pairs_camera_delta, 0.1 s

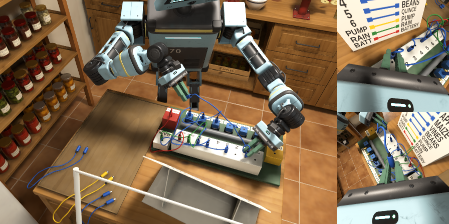R 70 -61 1094, 54 82 20, -65 55 -53, 13. L 312 156 1065, -70 67 24, -43 -67 60, 14. Base. Camera 1023, 1 -68 -73

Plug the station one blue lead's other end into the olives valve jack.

R: position x=+0 y=+0 z=+0 grip=-13 | L: position x=+4 y=-1 z=+11 rotation rx=+0.0 ry=+0.0 rz=+0.1 grip=-13 | base forward=+0 left=+0 turn_left=+0.0
